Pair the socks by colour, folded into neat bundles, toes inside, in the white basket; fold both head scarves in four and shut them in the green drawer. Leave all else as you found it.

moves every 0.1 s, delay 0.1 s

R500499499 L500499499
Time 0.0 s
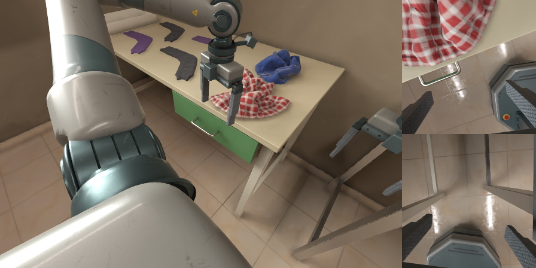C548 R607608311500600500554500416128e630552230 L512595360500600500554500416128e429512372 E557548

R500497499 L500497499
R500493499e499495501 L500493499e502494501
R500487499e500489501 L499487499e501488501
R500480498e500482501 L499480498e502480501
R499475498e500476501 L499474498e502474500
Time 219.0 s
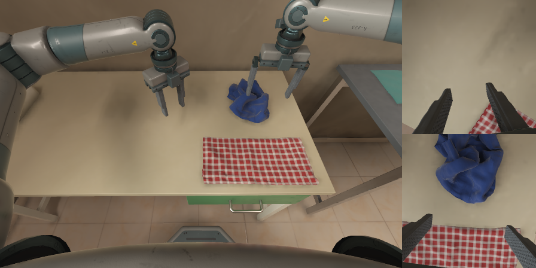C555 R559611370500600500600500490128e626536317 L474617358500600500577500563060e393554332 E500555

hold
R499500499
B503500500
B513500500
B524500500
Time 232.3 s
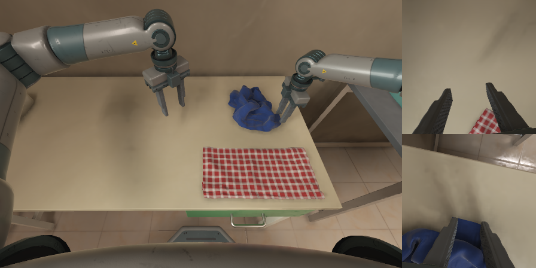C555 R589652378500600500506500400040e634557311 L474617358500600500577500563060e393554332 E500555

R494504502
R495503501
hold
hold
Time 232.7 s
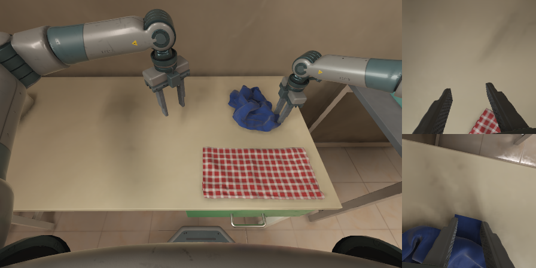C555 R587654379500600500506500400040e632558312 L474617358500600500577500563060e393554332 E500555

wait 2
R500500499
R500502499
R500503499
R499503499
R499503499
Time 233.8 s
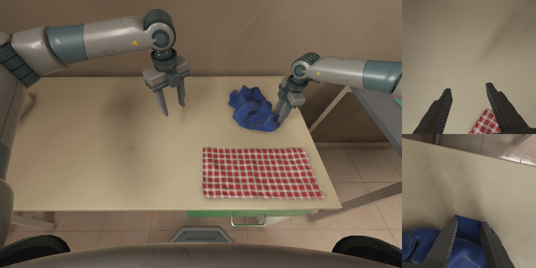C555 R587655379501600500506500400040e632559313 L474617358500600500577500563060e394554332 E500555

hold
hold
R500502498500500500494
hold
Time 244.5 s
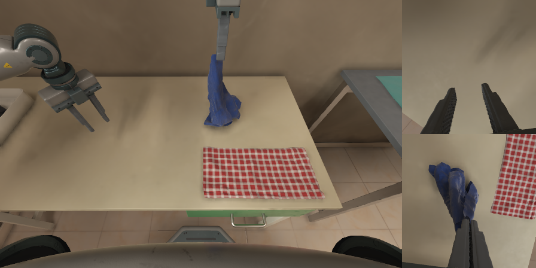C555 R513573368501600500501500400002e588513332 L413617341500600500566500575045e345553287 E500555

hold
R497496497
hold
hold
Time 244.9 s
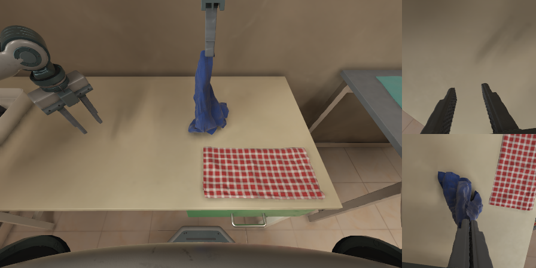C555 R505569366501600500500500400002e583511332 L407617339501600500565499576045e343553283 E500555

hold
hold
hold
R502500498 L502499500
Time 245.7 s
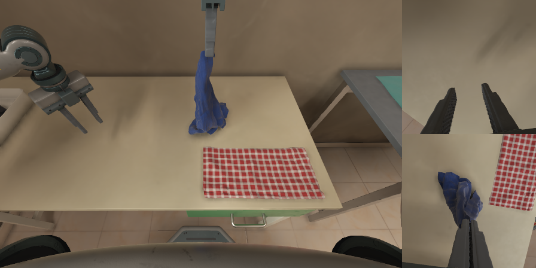C555 R505569365500600500500500400002e583511332 L407617339500600500565500576045e343553283 E500555

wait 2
R501497499 L501497499
R501493499e499495501 L501494499e501492502
R501487499e499489501 L501488499e501486502
R501481499e499482501 L501481499e501480502
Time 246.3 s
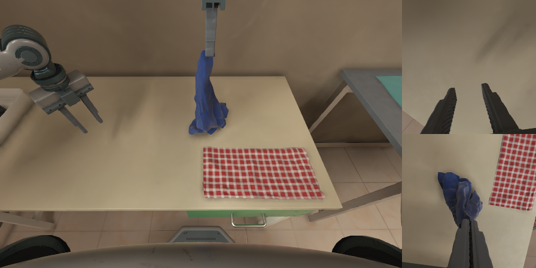C555 R505569365500600500500500400002e583511332 L407617339500600500565500576045e343553283 E500555

R502476498e499478501 L501475498e501476502
R502470499e498474500 L501469498e501473502
R501466499e498472500 L501466499e501472503
R501466499e498471500 L501466499e501471503
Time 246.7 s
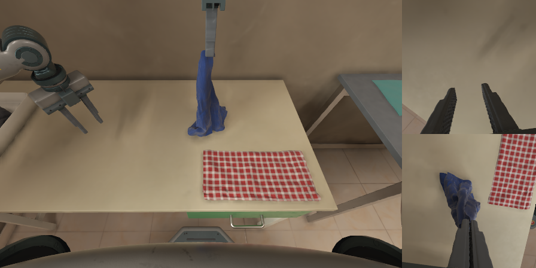C555 R505569365500600500500500400002e583509332 L408618339500600500565500576045e343552283 E500555

R501468498e498471501 L501468499e501471503
R501468498e498471501 L501468499e501470503
R501469498e498472501 L501469499e501471503
R501469499e498472501 L501469499e501471503
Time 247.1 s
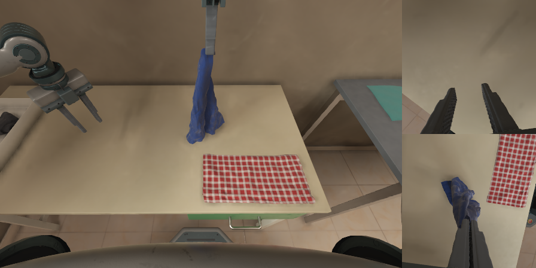C555 R505567365500600500500500400002e583510332 L407616339500600500565500576045e343552283 E500555

R501470499e498472501 L501469499e501472503
R501469499e498472501 L501469499e501471503
R501471498e499473501 L501471499e501472503
R501471498e499473501 L501471498e501472503
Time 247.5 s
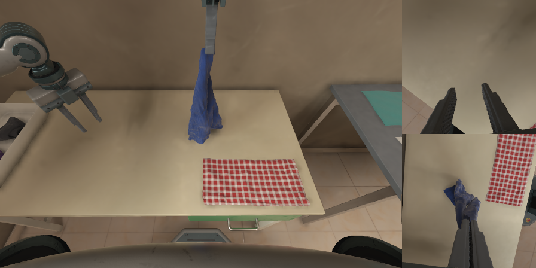C555 R505567365500600500500500400002e583510332 L407616339500600500565500576045e343552283 E500555

R502471498e499473501 L501470498e501472503
R502471499e499473501 L501470499e501472503
R502471499e498473501 L501471499e501472503
R501471499e498474501 L501472499e501473503
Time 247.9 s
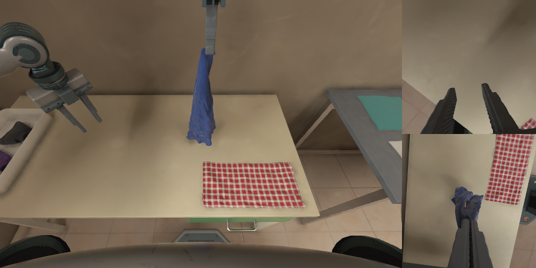C555 R505567365500600500500500400002e583510332 L407616339500600500565500576045e343552283 E500555

R501471499e498474501 L501471499e501473503
R501471498e498474501 L501471499e501473503
R501472498e498474501 L501471499e501473503
R501473498e499475501 L502472498e501474503
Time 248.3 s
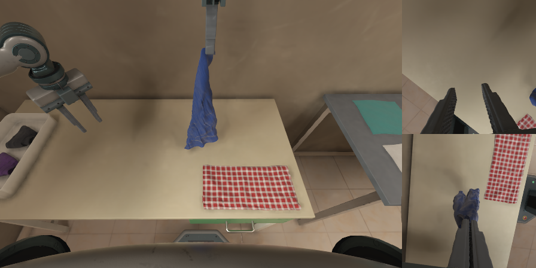C555 R505567365500600500500500400002e583510331 L407616339500600500565500576045e343552283 E500555

R501474499e499475501 L502473498e501474503
R502476499e499477502 L501476498e501475503
R502480499e499480502 L501480499e501478503
R502486498e499487502 L501486499e501484503
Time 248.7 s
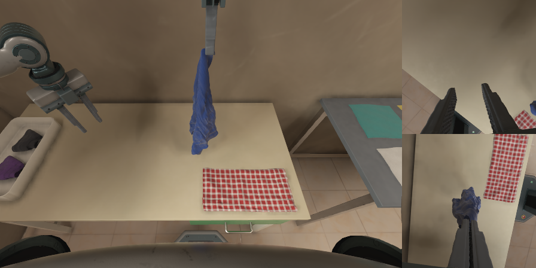C555 R505568365500600500500500400002e583510332 L408616339500600500565500576045e343552283 E500555

hold
hold
R501498499
hold
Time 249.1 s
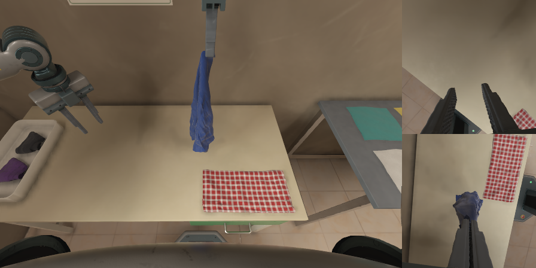C555 R505569365500600500500500400002e583511332 L408618339500600500565500576045e343553283 E500555

hold
hold
hold
hold
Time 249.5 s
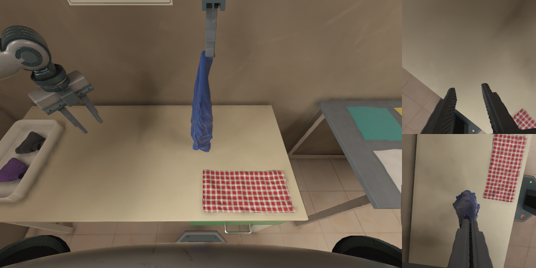C555 R505569365500600500500500400002e583511332 L408618339500600500565500576045e343552283 E500555

hold
hold
hold
hold
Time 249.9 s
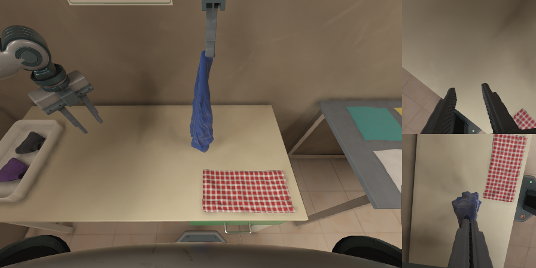C555 R505569365500600500500500400002e583511332 L408617339500600500565500576045e343552283 E500555

hold
hold
hold
hold
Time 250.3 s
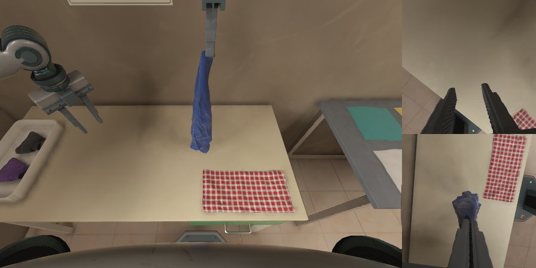C555 R505569365500600500500500400002e583511332 L408617339500600500565500576045e343552283 E500555

hold
hold
hold
hold
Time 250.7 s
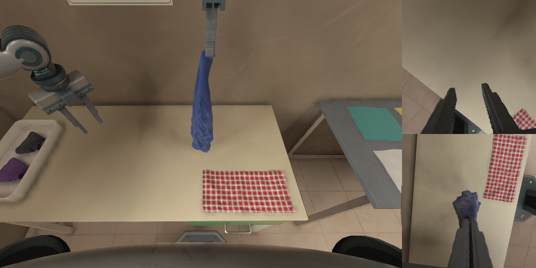C555 R505569365500600500500500400002e583511332 L408617339500600500565500576045e343552283 E500555

hold
hold
hold
hold
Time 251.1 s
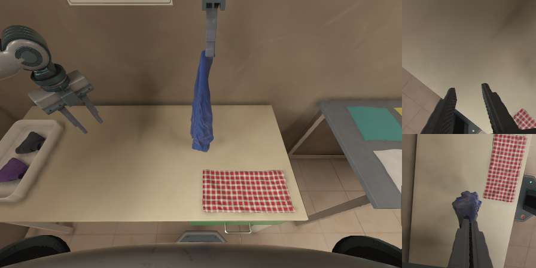C555 R505569365500600500500500400002e583511332 L408617339500600500565500576045e343552283 E500555

hold
hold
hold
hold
hold
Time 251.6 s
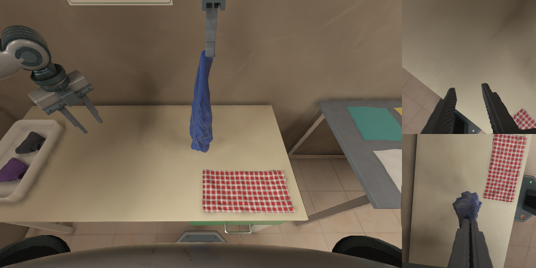C555 R505569365500600500500500400002e583511332 L408617339500600500565500576045e343552283 E500555

hold
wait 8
B499506500
B496516500
B493529500
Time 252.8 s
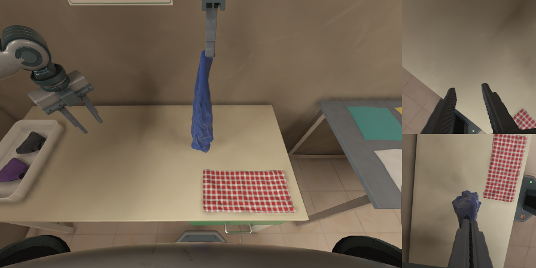C555 R505569365500600500500500400002e582510332 L407617339500600500565500576045e343552283 E500555

B491539500
B489547500
B488553500
L499500499500500500500 B487557500
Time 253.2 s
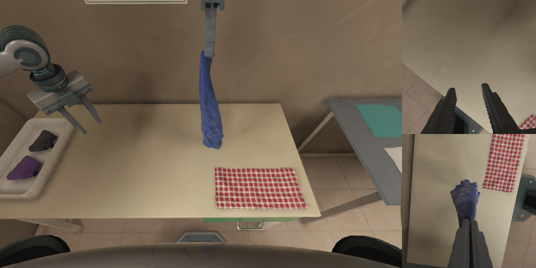C555 R505569365500600500500500400002e585510332 L407617339500600500565500576045e345552283 E500555

B487558499
B487556499
B488552500
B489546500
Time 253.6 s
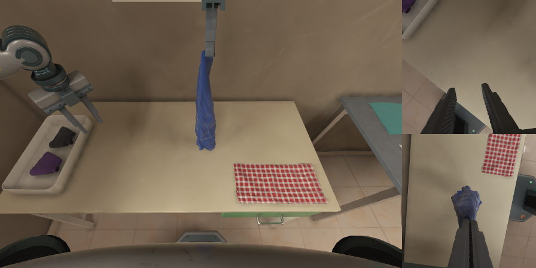C555 R505569365501600500500500400002e586510332 L408618339500600500565500576045e347552284 E500555

B491537500
B494527500
B497516500
hold
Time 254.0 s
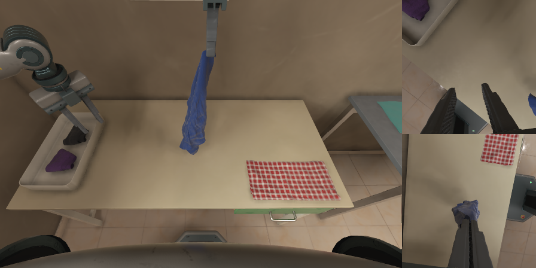C555 R506569366501600500500500400002e586511332 L409618339501600500565499576045e347553284 E500555

hold
hold
hold
hold
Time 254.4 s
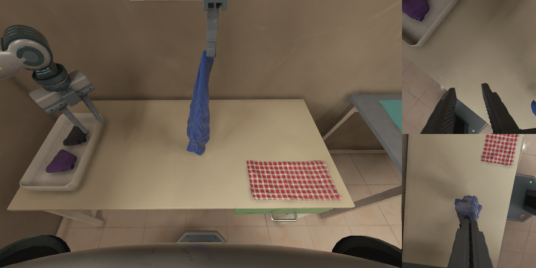C555 R505569365500600499500499400002e583511331 L408617339500600500565500576045e343552283 E500555

hold
hold
hold
hold
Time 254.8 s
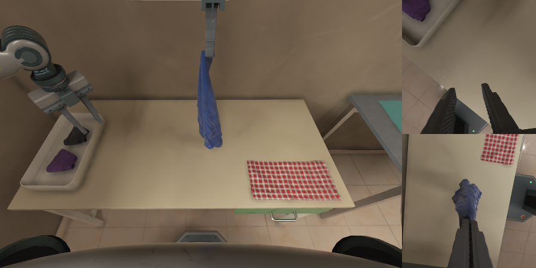C555 R505569365501600500500500400002e583510332 L408618339500600500565500576045e344553283 E500555

hold
hold
hold
hold
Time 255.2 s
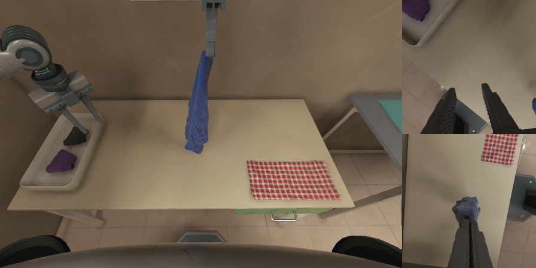C555 R505569365500600500500500400002e583511332 L407617339500600500565500576045e343552283 E500555

hold
hold
hold
hold
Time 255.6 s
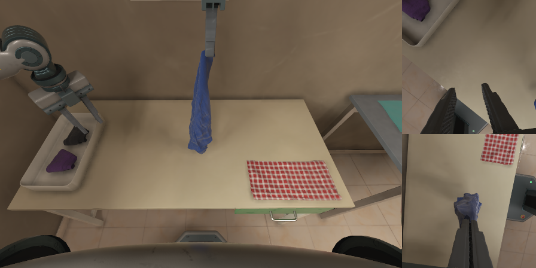C555 R505569365500600500500500400002e583510332 L408618339500600500565500576045e344552283 E500555

hold
hold
hold
hold
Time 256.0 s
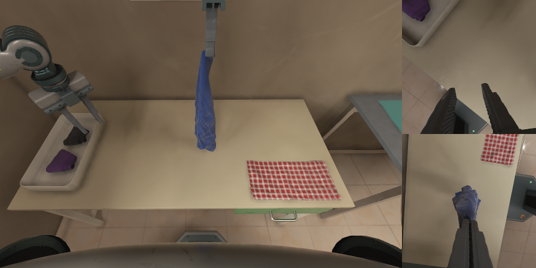C555 R505569365500600500500500400002e583511332 L407618339500600500565500576045e343552283 E500555

hold
hold
hold
hold
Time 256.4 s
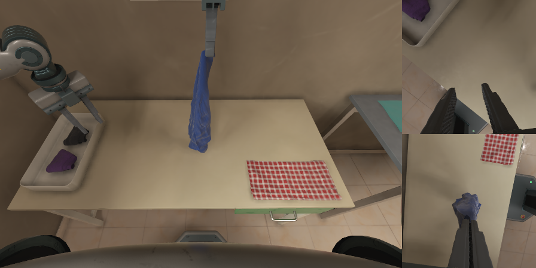C555 R505569365500600500500500400002e583511332 L407618339500600500565500576045e343552283 E500555

hold
hold
hold
hold
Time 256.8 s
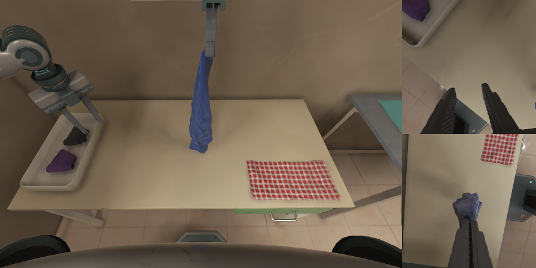C555 R505569365500600500500500400002e583511332 L407618339500600500565500576045e343552283 E500555

hold
hold
hold
hold
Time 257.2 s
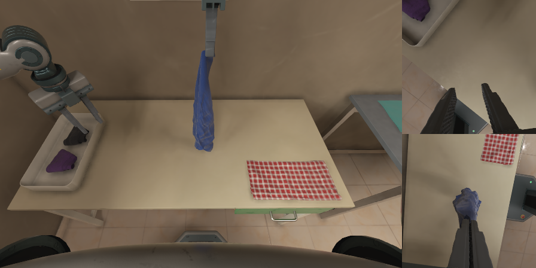C555 R505569365500600500500500400002e583511332 L407618339500600500565500576045e343552283 E500555

hold
hold
hold
hold
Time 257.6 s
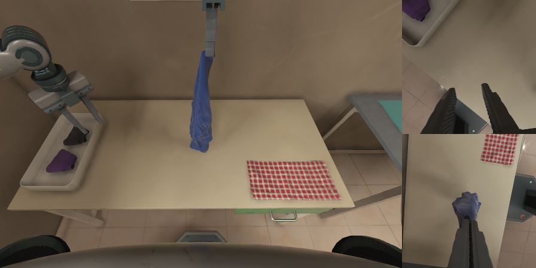C555 R505569365500600500500500400002e583511332 L407618339500600500565500576045e343552283 E500555

hold
hold
hold
hold
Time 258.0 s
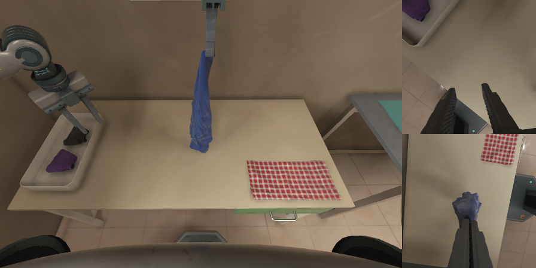C555 R505569365500600500500500400002e583511332 L407618339500600500565500576045e343552283 E500555

hold
hold
hold
hold
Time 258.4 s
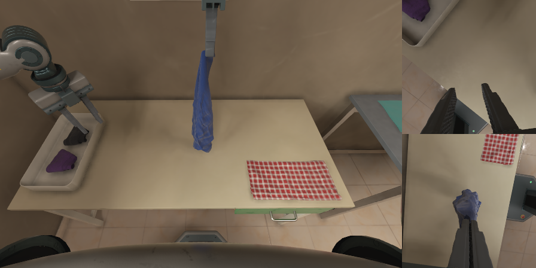C555 R505569365500600500500500400002e583511332 L407618339500600500565500576045e343552283 E500555

R502499501500506500500 L508501501503504500500
R502499503500511500500 L515503503505508501503
R502499504500516500500 L520504504507511501500
R502499504500517500500 L522504505508512501500
